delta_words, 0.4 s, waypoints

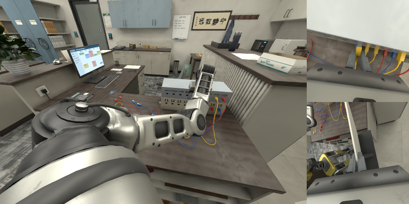R 523 173 -117, -30 81 50, 94 35 0, 4. L 268 354 554, 6 93 36, 98 0 -18, 14. Base. Head 55 35. Camera 502, 0 57 82, 100 0 0

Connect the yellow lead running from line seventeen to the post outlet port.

R up 2 tipaway 0 close 4 L right 2 away 12 tipaway 0 close 14 B500500500
